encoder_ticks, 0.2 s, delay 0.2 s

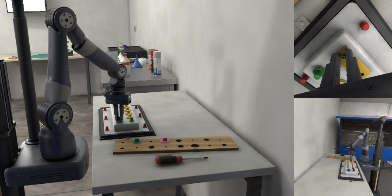R joints -31 15 113 0 53 147, 326 160 73, -1 0 -100, -90 44 0, 13. Torso joints 461. Base. Camera 237 -1196 531, 16 95 -26, 99 -17 -3
1696,2216,3333,2049,2647,3723,13,461,0,0,2048

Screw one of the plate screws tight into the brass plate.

1694,2216,3333,2047,2647,3137,13,461,0,0,2048
